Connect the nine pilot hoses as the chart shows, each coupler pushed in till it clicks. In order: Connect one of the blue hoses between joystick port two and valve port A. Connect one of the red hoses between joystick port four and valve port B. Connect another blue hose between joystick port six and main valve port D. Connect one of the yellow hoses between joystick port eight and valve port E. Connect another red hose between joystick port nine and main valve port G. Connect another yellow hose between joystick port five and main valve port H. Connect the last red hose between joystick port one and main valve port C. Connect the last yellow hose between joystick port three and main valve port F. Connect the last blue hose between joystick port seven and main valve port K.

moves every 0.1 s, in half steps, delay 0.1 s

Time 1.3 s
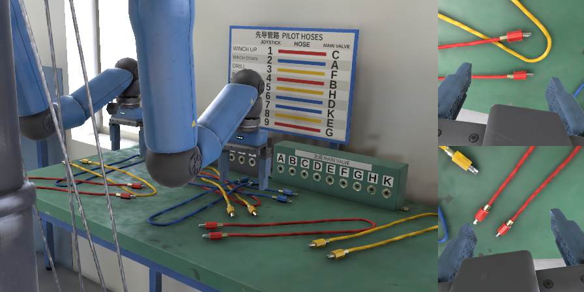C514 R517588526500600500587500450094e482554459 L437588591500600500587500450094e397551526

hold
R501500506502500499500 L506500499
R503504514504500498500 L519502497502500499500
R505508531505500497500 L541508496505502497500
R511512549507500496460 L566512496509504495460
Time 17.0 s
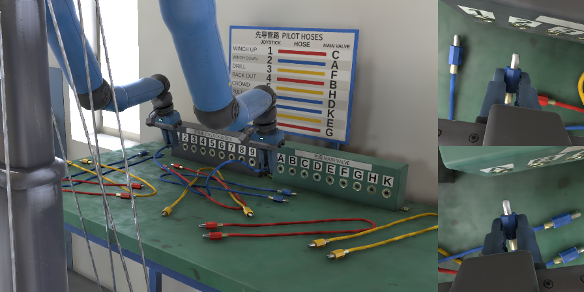C514 R542604607516597520580500440017e501539523 L462605668518596522579499439017e417541585

R508514511 L509514513
hold
R499498498500500500500 L499498498
hold
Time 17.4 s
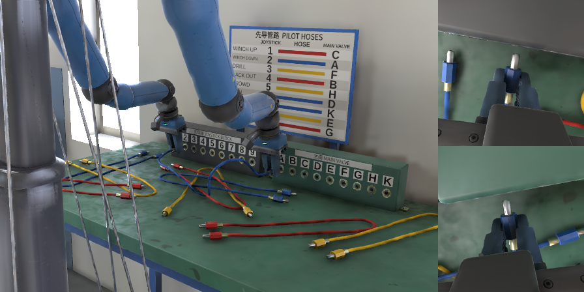C514 R543607610516596521579500439017e502538525 L464608671518596522579499439017e418540587

hold
hold
hold
hold
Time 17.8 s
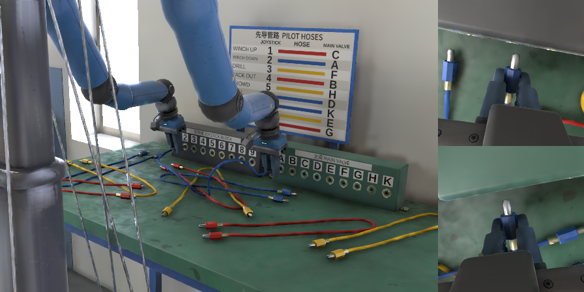C514 R543607610516597520579500439017e502538525 L464607671518596522579499439017e418540587

R500498500 L500498500
R501500502 L501500502
R505500504 L504500505
R508500507 L505500506
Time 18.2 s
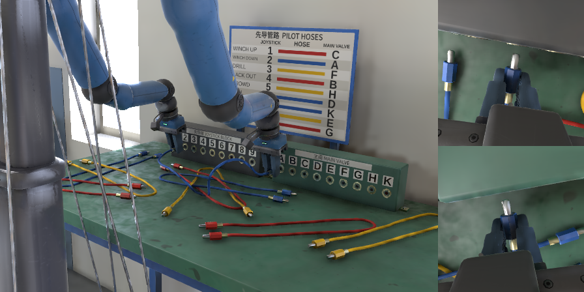C514 R543607610516597520579500439017e503537526 L464608671518596523579499439017e418539588

R507500510 L506500508500500503500
R507500510 L508500511
R507500510 L508500511500500500500
R508498511 L507498510
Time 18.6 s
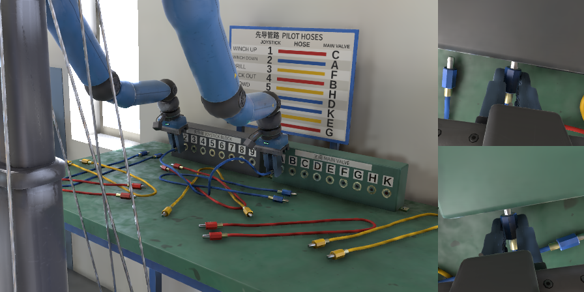C514 R545608612516597520579500439017e504535529 L466608674517596522579500439017e420537591

R507498510 L507498510
R507498510 L507498510
R507498510 L507498510
R507498510 L507498510
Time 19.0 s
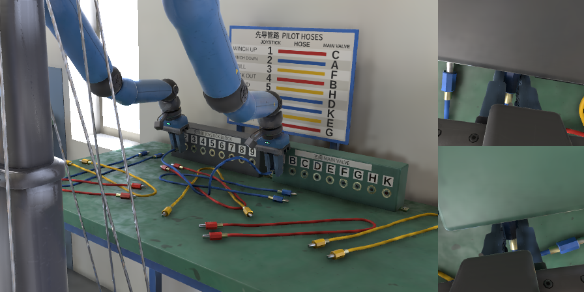C514 R546608613516597520579500439017e505533531 L466608674517596522579500439017e421536592

L507498510
hold
hold
R509498513 L508500511
R512500516503500498500 L511500515
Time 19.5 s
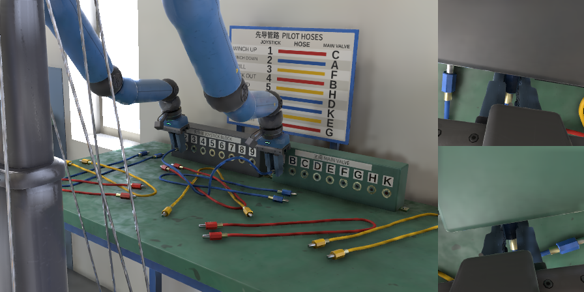C514 R546608613515597519579500439017e505533531 L467608674517596522579500439017e421535593

R517500523 L517500520503500498500
R521500529505500496500 L522502526
R525502534 L525502531
R529502540 L528502539505500496500
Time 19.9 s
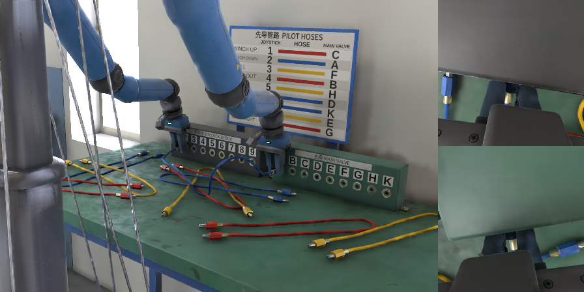C514 R547608614516597520579499439017e507529535 L467608675517596522579500439017e423532596

R531502542 L531504542505500496500
R531502542506500498500 L531502542
R528500539504500499500 L526502533502500499500
R524500532 L522502531
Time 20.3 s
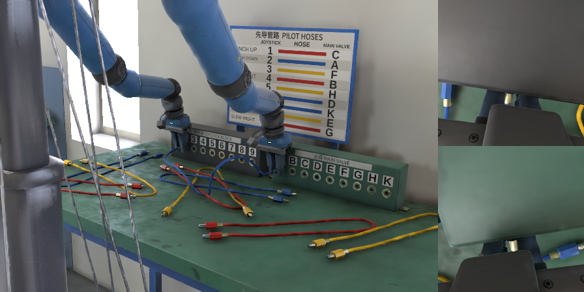C514 R548608615515597519579500439017e509525538 L468608676517596520579499439017e425529599

R517500523 L515502521
R508498514 L509500513
R502498503 L504500505
R498498497 L499500498
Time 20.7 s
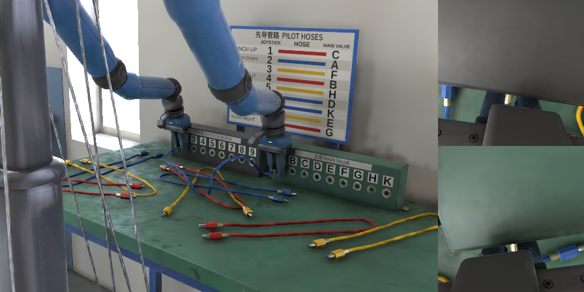C514 R548608615515597519579500439017e507531533 L468608676516597520579499439017e423533595

R498496497 L499500498
R496496495 L499498498
hold
hold
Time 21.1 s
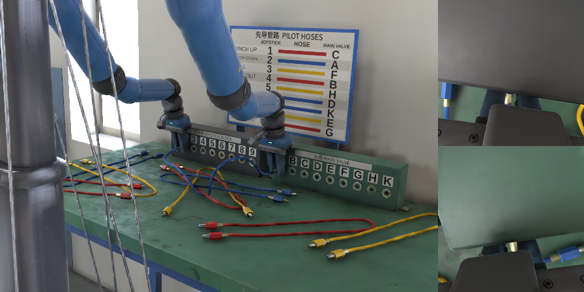C514 R548608615516597520579500439017e506532532 L468608676517596521579499439017e422534594

hold
hold
R496498495500500500517 L499498498502500499517
R498498497 L500498500
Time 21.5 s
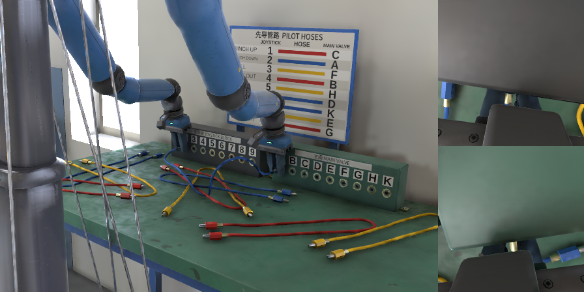C514 R548608615516597521579500439017e506532532 L468608676517596522579499439017e422534594

R499498498
hold
hold
hold
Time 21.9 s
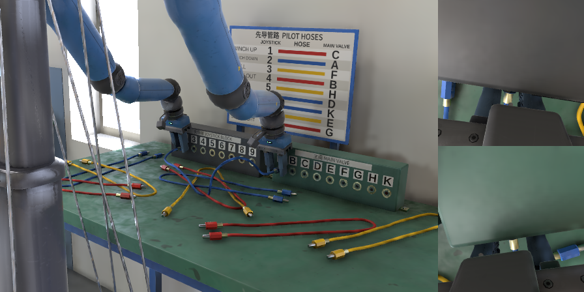C514 R547608615516597521579500439034e506532532 L468608676518596522579499439034e422534594

hold
L500500500
hold
R499498498
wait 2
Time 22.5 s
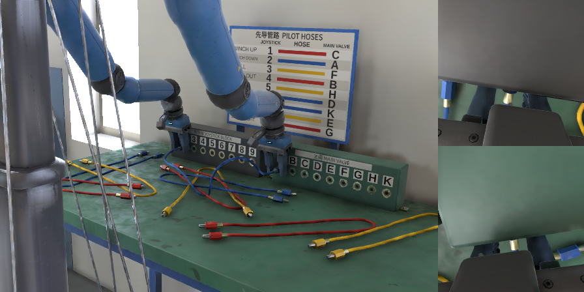C514 R547608615516597521579500439034e506532532 L468608676518596522579499439034e422534594

R496498495
R493498490
R487496482
R482494476500500500473
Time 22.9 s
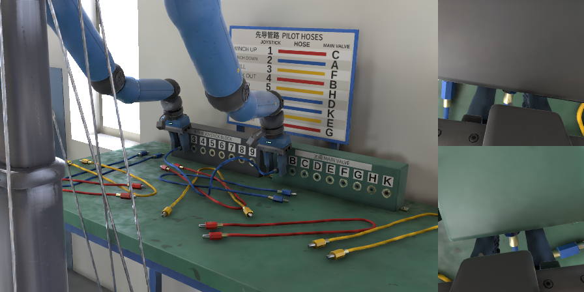C514 R546607614516597521579500439034e504535529 L468608676518596522579499439034e422534594

R483496477
R488496484
R492498493
R496500498
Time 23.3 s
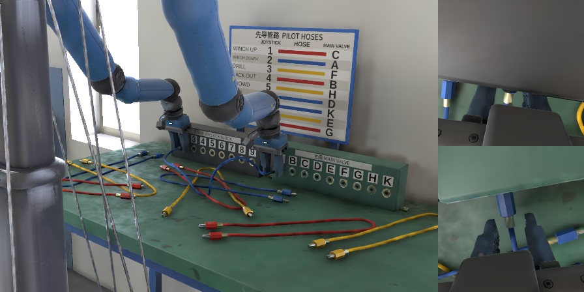C514 R543606609516597521579500439032e502538525 L468608676518596522579499439034e422534594

hold
R500500500
hold
R500500500500500500497
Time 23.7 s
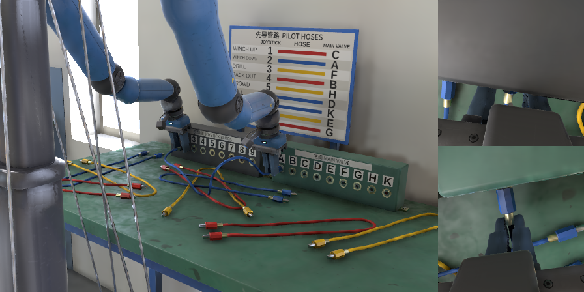C514 R543606609516597521579500439009e502538525 L468608676518596522579499439034e422534594

hold
hold
R502500503
R505500506
R511500515502500499500
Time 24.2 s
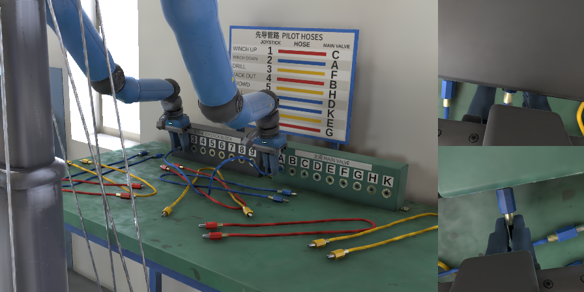C514 R543606609516597520579500439009e502538525 L468608676518596522579499439034e422534594

R518498521503500498500
R525498531
R531498539505500496500
R531496539506500495504
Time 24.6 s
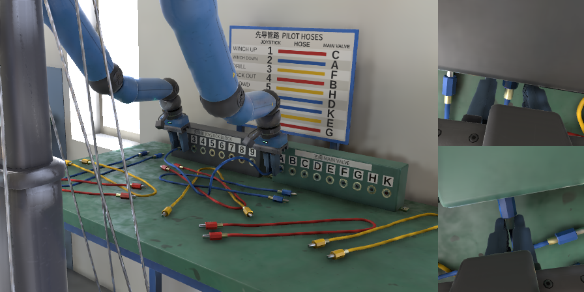C514 R544607610515597518579500439009e504535529 L467607675518596523579499439034e422534594

R534494542
R534494542508500494500
R531494539508500494500
R526494533509500496500
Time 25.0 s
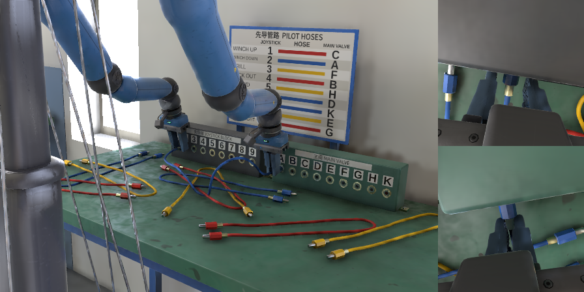C514 R544606610514598517579499439009e505533531 L467606675518596523579499439034e422534594

R519496526
R511496515
R504498505
R500498500
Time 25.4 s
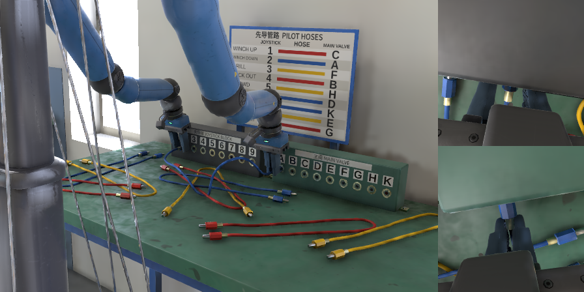C514 R544606610514597519579500439009e503536527 L468608676518596522579499439034e422534594

R497498500
R497498500
hold
hold
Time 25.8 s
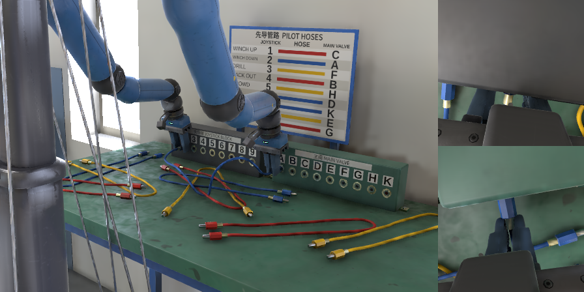C514 R544607610516597521579500439009e503538526 L468608677518596522579499439034e422534594

hold
R499498498500500500524
R500498500
hold
hold
